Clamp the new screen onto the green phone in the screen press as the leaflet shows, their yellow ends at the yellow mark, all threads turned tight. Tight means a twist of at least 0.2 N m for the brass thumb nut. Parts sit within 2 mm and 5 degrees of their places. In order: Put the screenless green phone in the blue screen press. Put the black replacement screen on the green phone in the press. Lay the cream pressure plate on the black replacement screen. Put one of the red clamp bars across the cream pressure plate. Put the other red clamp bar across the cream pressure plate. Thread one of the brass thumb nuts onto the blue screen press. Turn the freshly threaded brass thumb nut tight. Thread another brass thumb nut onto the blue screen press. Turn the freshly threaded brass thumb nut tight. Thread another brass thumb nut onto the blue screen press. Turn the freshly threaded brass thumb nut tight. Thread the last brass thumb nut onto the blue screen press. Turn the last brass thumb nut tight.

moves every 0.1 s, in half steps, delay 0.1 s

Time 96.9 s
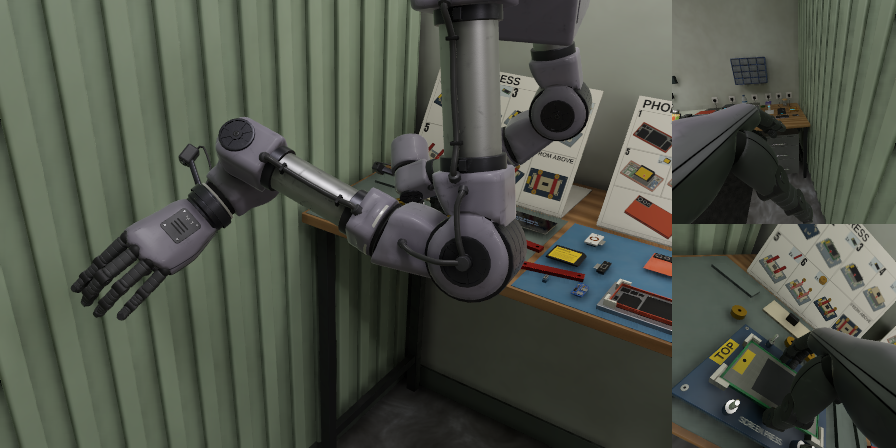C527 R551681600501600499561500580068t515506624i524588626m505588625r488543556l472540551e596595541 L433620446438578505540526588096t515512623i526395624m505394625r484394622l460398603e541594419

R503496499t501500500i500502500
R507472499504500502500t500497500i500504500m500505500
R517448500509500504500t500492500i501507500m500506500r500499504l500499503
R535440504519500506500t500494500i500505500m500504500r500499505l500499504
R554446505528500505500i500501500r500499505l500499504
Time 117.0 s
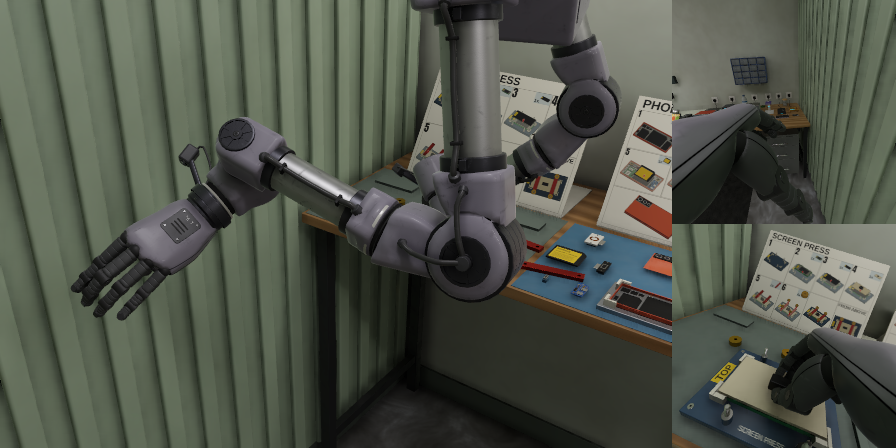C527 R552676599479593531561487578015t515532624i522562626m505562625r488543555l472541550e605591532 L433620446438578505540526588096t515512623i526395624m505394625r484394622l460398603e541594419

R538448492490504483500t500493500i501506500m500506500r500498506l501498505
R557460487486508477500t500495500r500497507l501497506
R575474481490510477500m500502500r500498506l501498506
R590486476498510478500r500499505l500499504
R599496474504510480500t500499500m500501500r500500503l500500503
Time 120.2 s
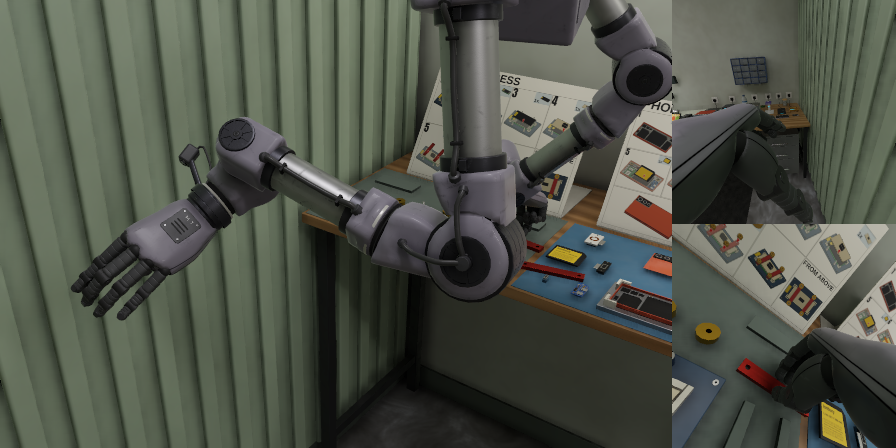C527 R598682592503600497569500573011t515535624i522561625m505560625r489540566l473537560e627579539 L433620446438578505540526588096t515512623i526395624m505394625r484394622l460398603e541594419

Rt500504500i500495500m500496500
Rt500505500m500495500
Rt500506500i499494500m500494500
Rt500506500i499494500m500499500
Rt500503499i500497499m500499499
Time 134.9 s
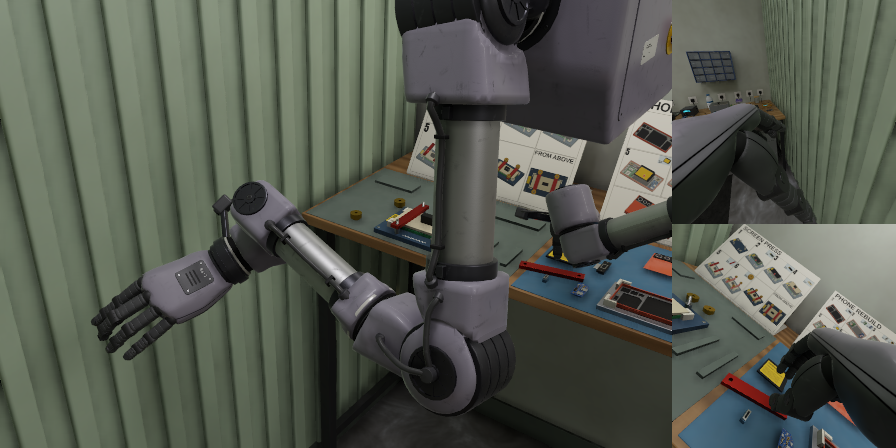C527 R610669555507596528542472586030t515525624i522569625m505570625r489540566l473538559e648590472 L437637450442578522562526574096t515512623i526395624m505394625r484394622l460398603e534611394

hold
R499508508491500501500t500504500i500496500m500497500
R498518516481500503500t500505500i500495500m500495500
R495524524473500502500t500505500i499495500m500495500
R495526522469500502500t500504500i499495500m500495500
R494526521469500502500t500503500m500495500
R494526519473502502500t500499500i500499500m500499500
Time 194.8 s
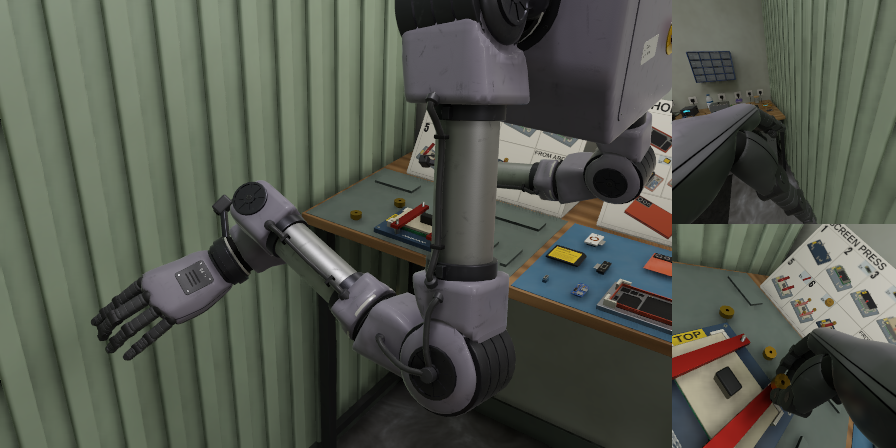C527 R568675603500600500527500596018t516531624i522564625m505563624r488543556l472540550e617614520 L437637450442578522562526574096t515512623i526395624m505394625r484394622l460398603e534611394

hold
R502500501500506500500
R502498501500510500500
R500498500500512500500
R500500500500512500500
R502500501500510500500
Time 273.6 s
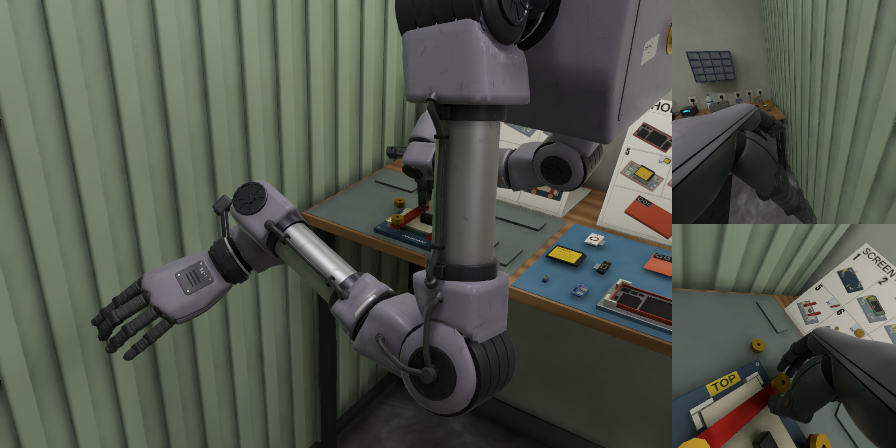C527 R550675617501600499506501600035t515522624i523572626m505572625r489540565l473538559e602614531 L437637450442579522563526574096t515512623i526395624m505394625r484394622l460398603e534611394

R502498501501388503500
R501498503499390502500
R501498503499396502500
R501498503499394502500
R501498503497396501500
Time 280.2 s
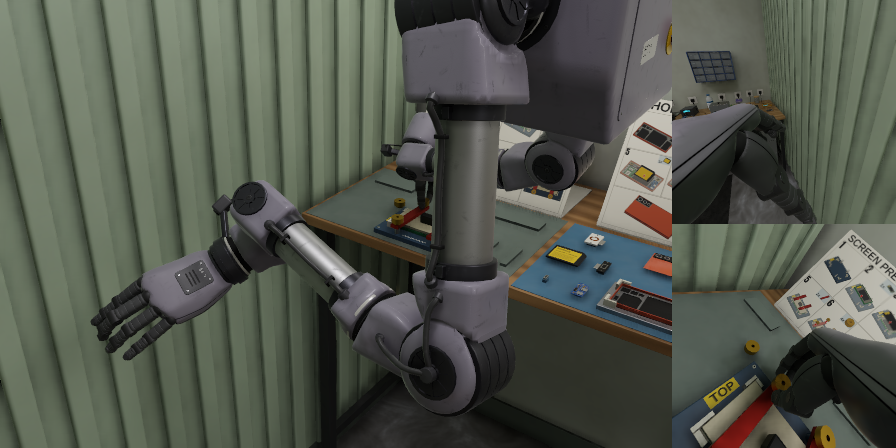C527 R550675617500600500531500595018t514530624i522563625m505563625r488543556l472540551e596613532 L437637450442578522562526574096t515512623i526395624m505394625r484394622l460398603e534611394

R502500501500518500500
Rt509529489i499487495
hold
hold
R503502499500502500500t505515496i499494498m500494498
R503502499500504500500t499500500i500500501m500499500
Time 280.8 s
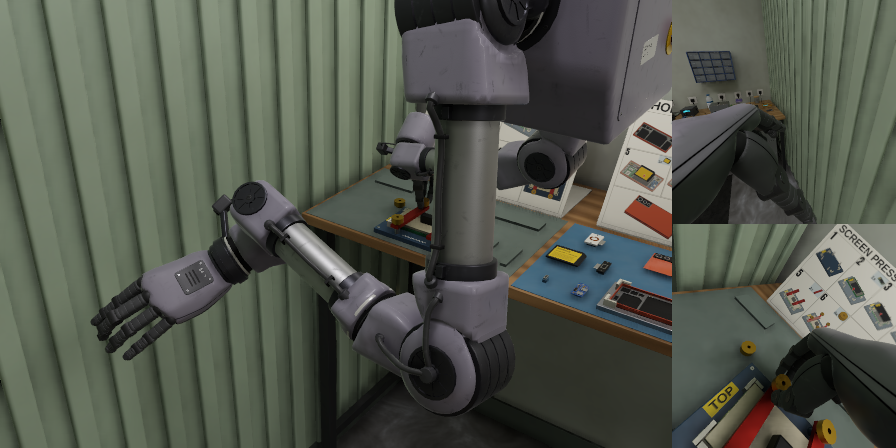C527 R550675617500600500540500592018t514530624i522563625m505563625r488543556l472540551e593613533 L437637450442578522562526574096t515512623i526395624m505394625r484394622l460398603e534611394

Ri500501500m500501500
R503502499t500500499
Rt501500500i500501500m500501500
Ri500501500m500501500
R500500500500498500500t501496500i500504500m500505500r500500501
R500500500500496500500t501492500i501509500m500508500r500498505l500499504
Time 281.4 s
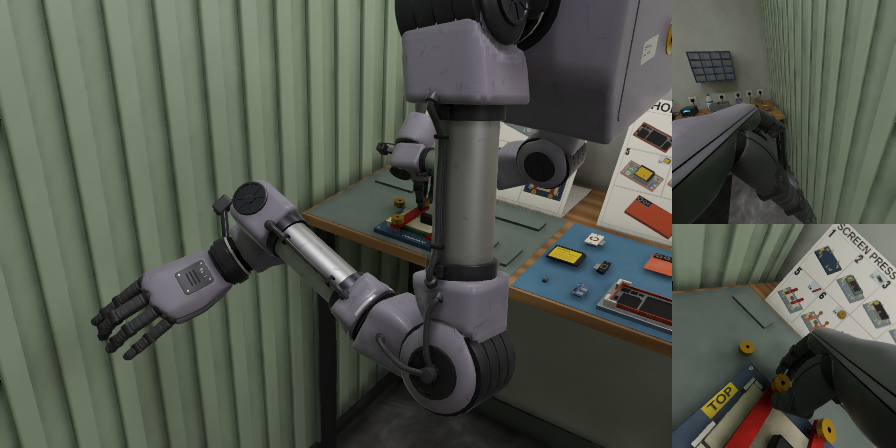C527 R551675617500600500542500591023t513527624i522565626m505565625r488543556l472540551e593613533 L437637450442578522562526574096t515512623i526395624m505394625r484394622l460398603e534611394

R500500500500484500500t502492500m500506500r500497506l501497505
R500500500500468500500t501497500i500504500r500498507l501498506
R500500500500442500500r500499505l500499504
R500500500499418502500m500501500r500500504l500500503
R502500501499408502500l500500502
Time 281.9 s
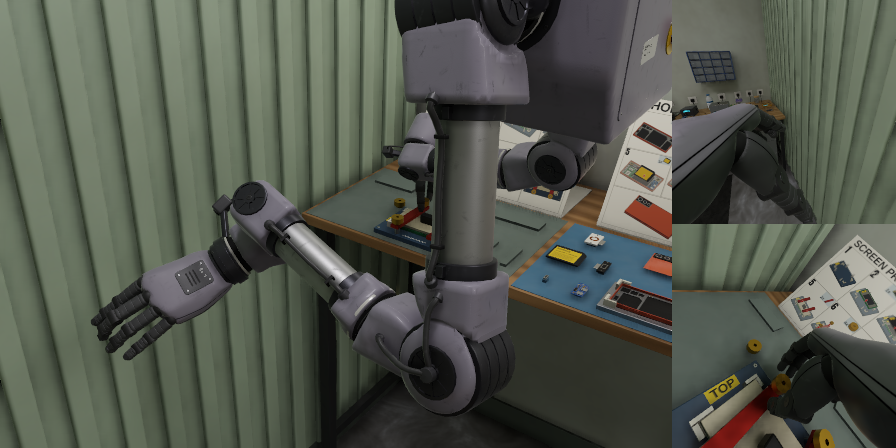C527 R550675617500600500518500598037t515520624i523573626m505572625r489540563l473538557e599614531 L437637450442578522563526574096t515512623i526395624m505394625r484394622l460398603e534611394

R502498501501404503500m500501500
R502498501501406503500r500500501l500500501
R502494501501410503500
R499474502505442504500
R497456503509472506500
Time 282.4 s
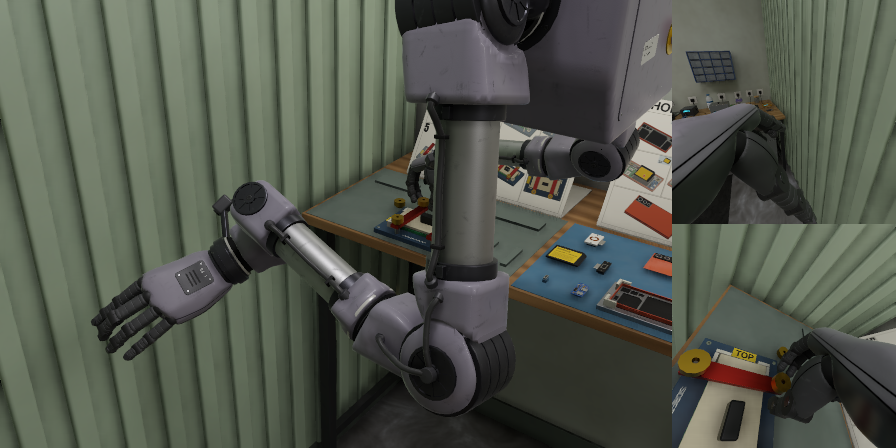C527 R551675617501600500446500584037t515521624i523573625m505573625r489540566l473538559e617610537 L437637450442579522563526574096t515512623i526395624m505394625r484394622l460398603e534611394

R495460502516488509500
R494472504524486510500
R495484507526482511500
R494490510525480508500
R490494513524476505500
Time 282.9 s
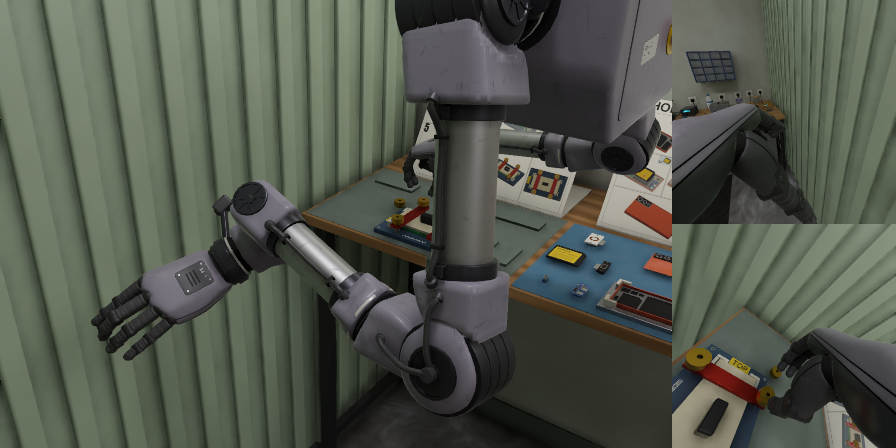C527 R549666618492598516426484565037t515521624i523573625m505573625r489540566l473538559e625608537 L437637450442579522563526574096t515512623i526395624m505394625r484394622l460398603e534611394

R487496516521472502500
R486496518516470498500
R484498519514468497500
R484504517513466495500
R486508518511468494500
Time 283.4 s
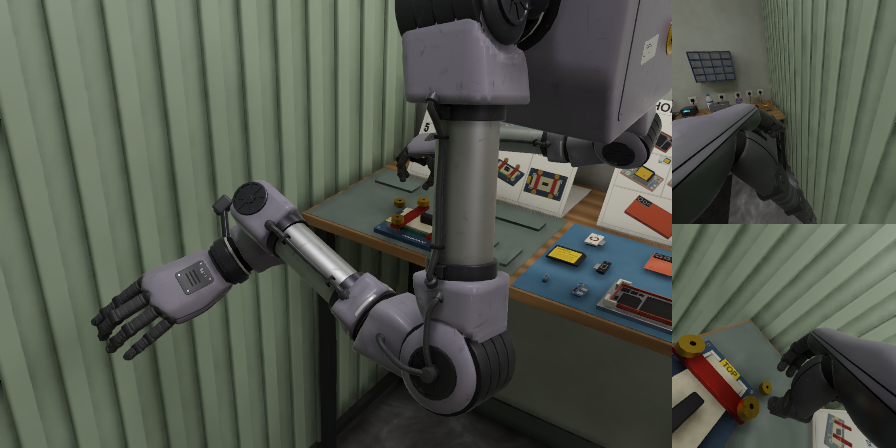C527 R546665623485594530412474540037t515521624i523573625m505573625r489540566l473538559e626607541 L437637450442578522562526574096t515512623i526395624m505394625r484394622l460398603e534611394

R486512518509470493500
R486518518509472493500
R488522514507476492500
R492522510504484495500
R496514505502490496500
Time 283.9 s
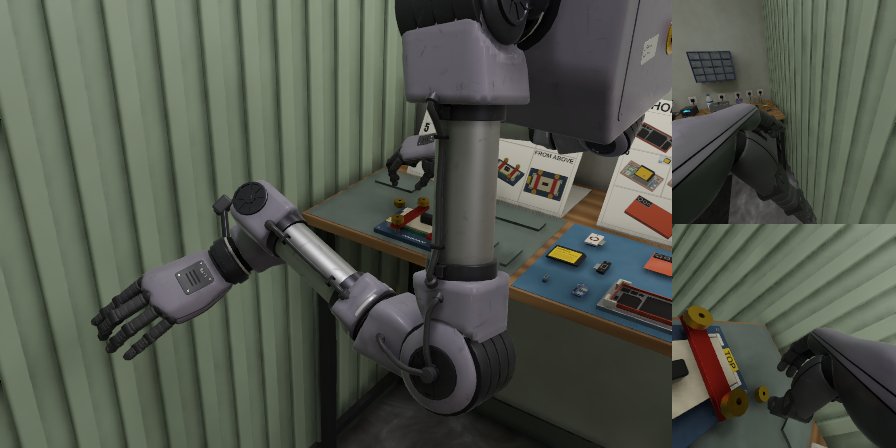C527 R542669628483592535404477513037t515521624i523573625m505573625r489540566l473538559e620605549 L437637450442578522562526574096t515512623i526395624m505394625r484394622l460398603e534611394

R499506502
hold
hold
R500500500
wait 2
R498506506493500497500
R495512511484500491500
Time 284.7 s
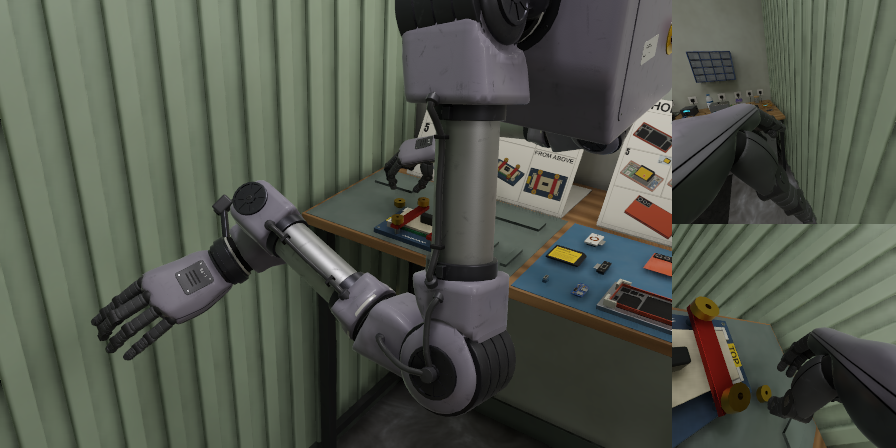C527 R541671629483592534403478509037t515521624i523573625m505573625r489540566l473538559e618605550 L437637450442578522562526574096t515512623i526395624m505394625r484394622l460398603e534611394

R491514516477500488500
R491518518475500488500
R491520518473500487500
R491518518473500487500
R491516516475500488500
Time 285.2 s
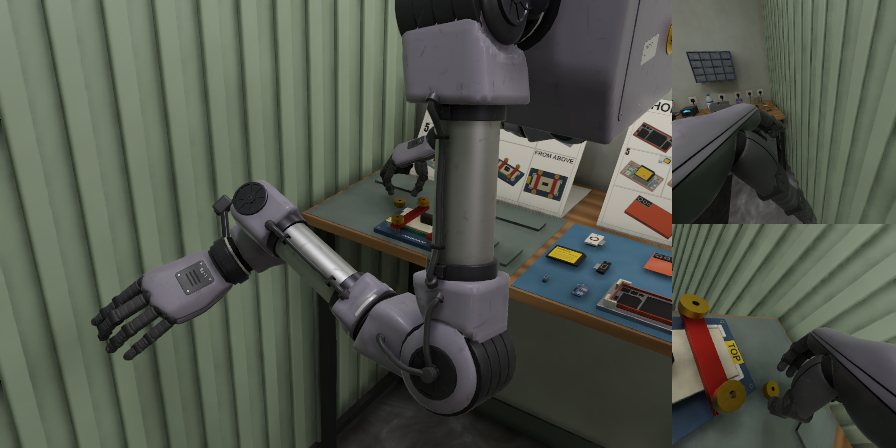C527 R540676632492598516401490512037t515521624i523573625m505573625r489540566l473538559e605602558 L437637450442578522562526574096t515512623i526395624m505394625r484394622l460398603e534611394

R492516514477500486500
R497520507486500492500
R497526501
R501526498
R500518500
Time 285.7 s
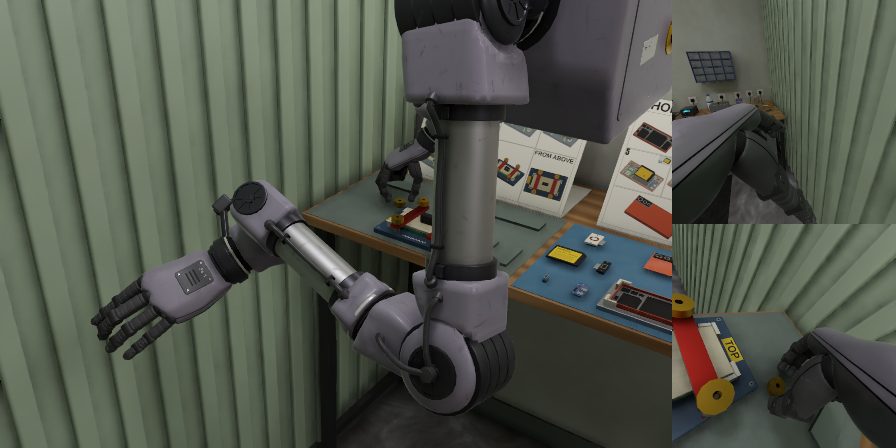C527 R539681634499600500401499513037t515521624i523573625m505573625r489540566l473538559e588594568 L437637450442578522562526574096t515512623i526395624m505394625r484394622l460398603e534611394

hold
hold
hold
Rt500502500i500498500m500498500
Rt500505500i499494500m500495500
Rt500509500m500492500
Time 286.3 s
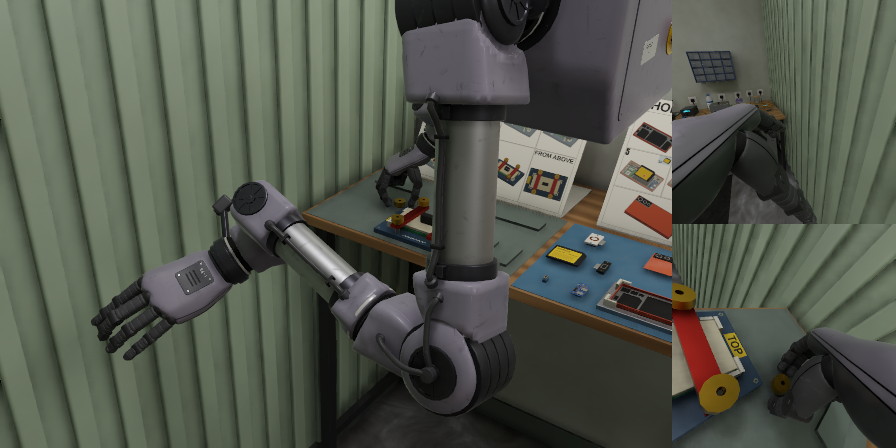C527 R539684634499600500401499513037t515521624i523573625m505573625r489540566l473538559e585592569 L437637450442578522562526574096t515512623i526395624m505394625r484394622l460398603e534611394

Rt500505500i499494500m500495500
Rt500504500i499494500m500495500
Rt500500499i500499500m500499500
Rt501507498i500497499m500497499r500500499l500500499
Rt501511497i500495498m500496498r500500497l500500497
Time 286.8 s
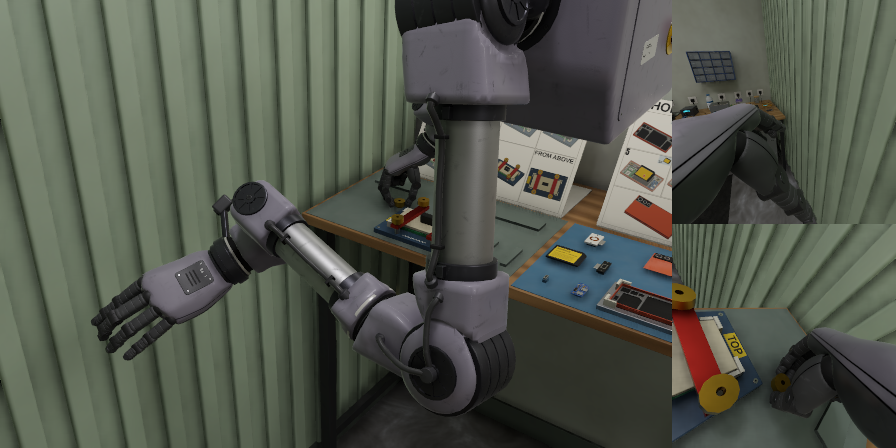C527 R539684634499600500401500513022t515527624i522565626m505565625r489540566l473538559e585592569 L437637450442578522562526574096t515512623i526395624m505394625r484394622l460398603e534611394

Rt501511497m500495498
Ri500494498r500500497
Rt501510498r500500497l500500498
Rl500500498
Rr500500497l500500498
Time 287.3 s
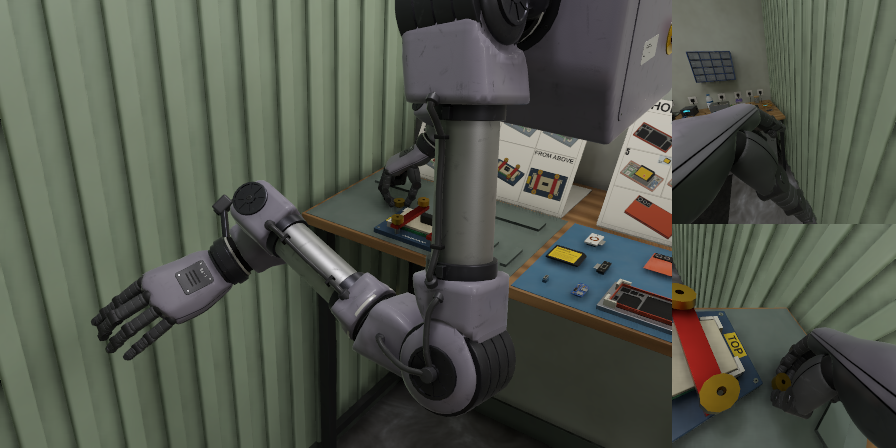C527 R539684634500600500401500513020t515530624i522565625m505564625r489540562l473538556e585592569 L437637450442578522562526574096t515512623i526395624m505394625r484394622l460398603e534611394

R499496502r500501497l500500498
R499474502
R501448498r500501497l500501498
R508430480500498500500
R511428457500494500500t501512497i500494499m500495498r500501498l500501498
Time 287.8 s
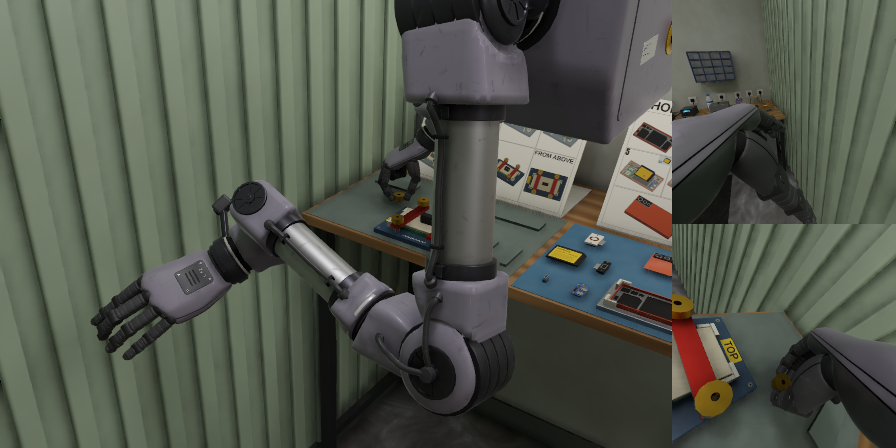C527 R539678634500600500401500513020t515530624i522565625m505564625r488541558l473538553e592596566 L437637450442578522563526574096t515512623i526395624m505394625r484394622l460398603e534611394

R518452425500490500500t501513496i499493498m500494498
R523480401500486500500t501515496i499492498m500493498r500502499l500501499
R529500391498484499500m500493497
R529502393498484499500t502515495i499491497m500492497l500501499
R528500390497484501500
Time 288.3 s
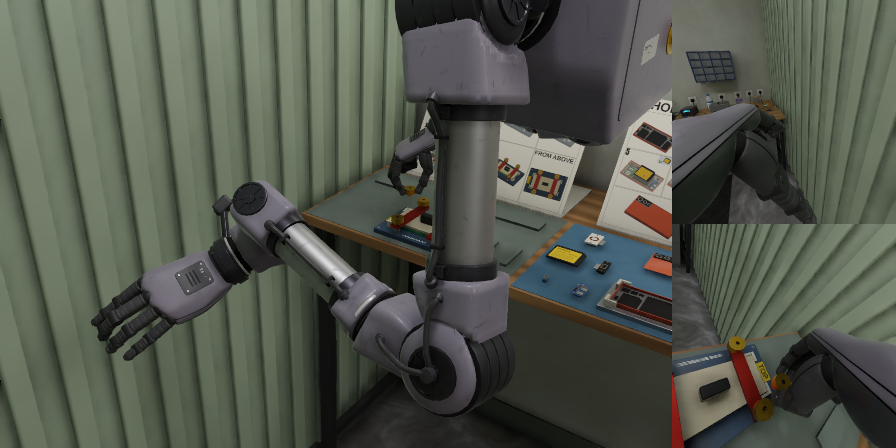C527 R544668614501600501400501503019t515530624i522565625m505564625r488543556l472540551e617603554 L437637450442579522563526574096t515512623i526395624m505394625r484394622l460398603e534611394

R527502392497484501500
R526502398497484501500
R524504410497486501500
R516514435500490500500
R510522461500494500500
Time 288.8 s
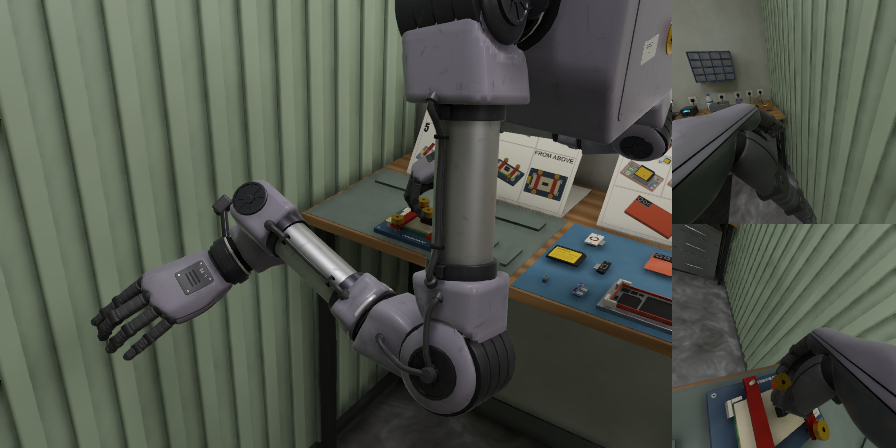C527 R551668588500600501401500490019t515530624i522564625m505564625r488543555l472540550e634604540 L437637450442579522563526574096t515512623i526395624m505394625r484394622l460398603e534611394

R504516480t501513497i499493499m500494498
R503508493t501511498i500494499m500495499
Rm500495498
Rt501511497
Rt501510497m500495498
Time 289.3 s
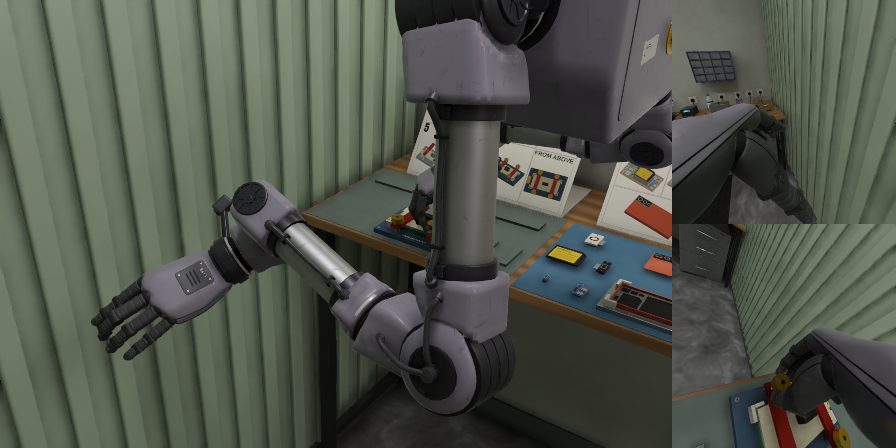C527 R552671582500600501401500487019t515530624i522565625m505564625r488543555l472540550e635605535 L437637450442578522562526574096t515512623i526395624m505394625r484394622l460398603e534611394

Rt501509497i500495498
Rm500496499
hold
Rt501511497i500494499m500495498
hold
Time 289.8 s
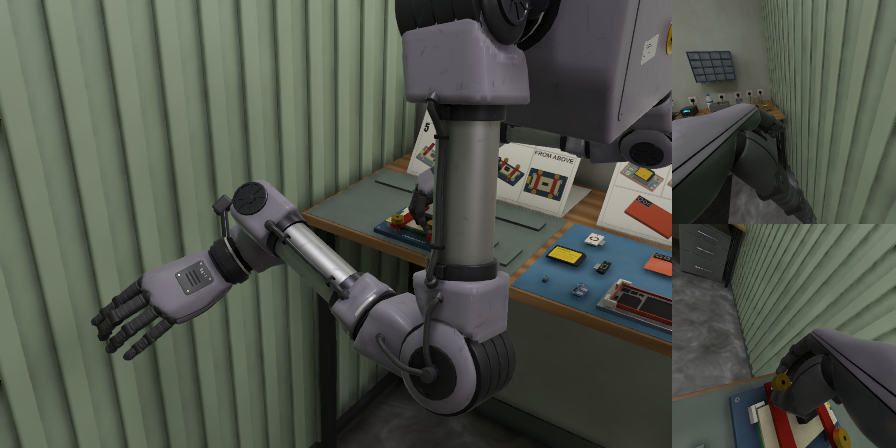C527 R552671582500600501401500487020t515530624i522565625m505564625r488543555l472540550e635605535 L437637450442578522562526574096t515512623i526395624m505394625r484394622l460398603e534611394

hold
R500502500
R501506498497498501500
R501508498
R500508500
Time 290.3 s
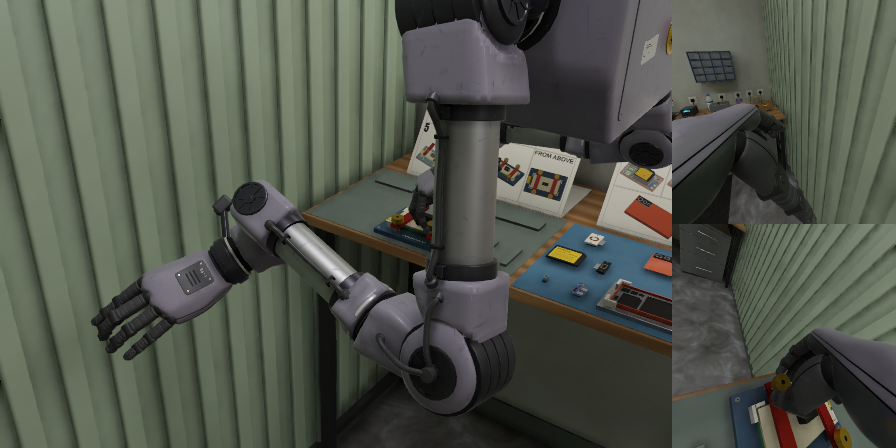C527 R552672582500600500401500486019t515530624i522565625m505564625r488543555l472540550e634605535 L437637450442578522562526574096t515512623i526395624m505394625r484394622l460398603e534611394

R500508500
R500510500
R500510500
R498508499
R500500500t502512497
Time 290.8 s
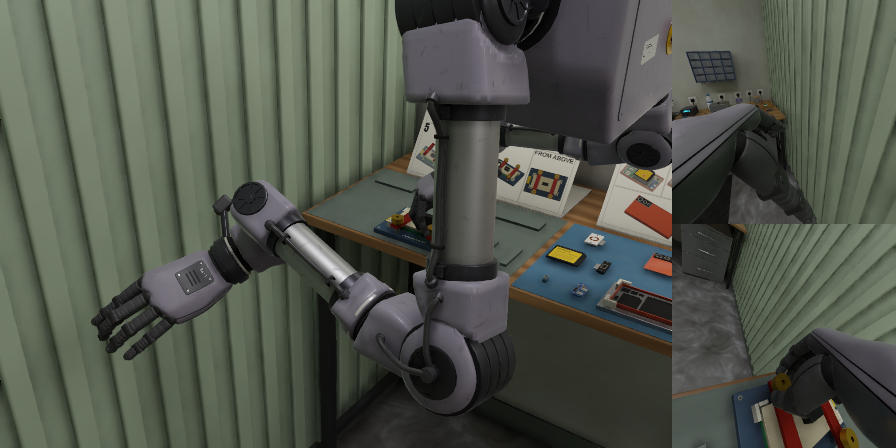C527 R553674582500600499401500486019t515529624i522564625m505563625r488543555l472540550e633606535 L437637450442578522562526574096t515512623i526395624m505394625r484394622l460398603e534611394

Rt502514496i500494498m500495498
hold
hold
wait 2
R498500499502514501500t501511497
R498500499502534501500
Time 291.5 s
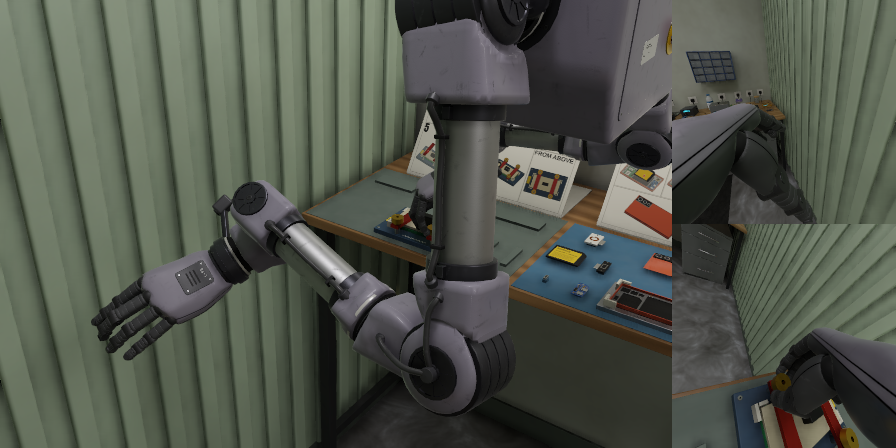C527 R553674582500600500401500487019t515530624i522564625m505563625r488543555l472540550e633605535 L437637450442578522562526574096t515512623i526395624m505394625r484394622l460398603e534611394

R499500497500564500500
R498500499500590500500t502514496
R498502499500602500500t502516496i499492498m500493498
R498500499503604499500t503518495i499491498
R498500499503606499500
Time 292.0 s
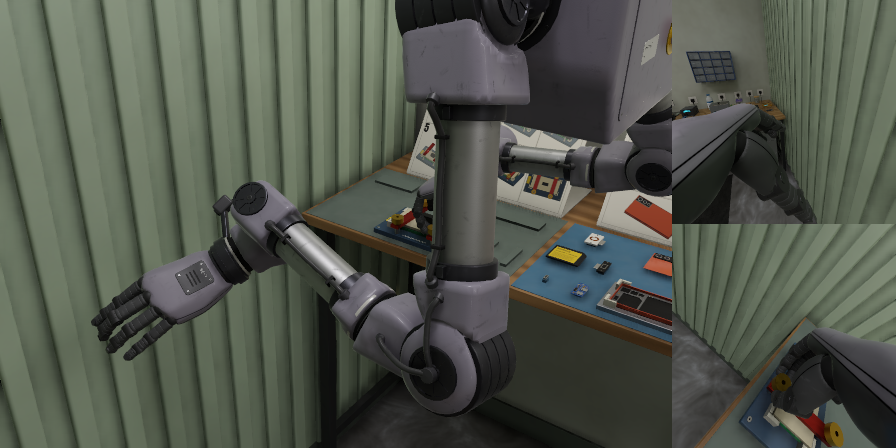C527 R552674582500600499416500554019t514530624i522564625m505563625r488543555l472540550e632609518 L437637450442578522562526574096t515512623i526395624m505394625r484394622l460398603e534611394

R498502499503604499500t503517495
R497502501501604498500t502515496i499492498
R497502501501606498500t502513497i499493498m500494498
R497502501501604498500t502512497i500494498m500495498
R498502499501606498500t502511497i500495498m500496498
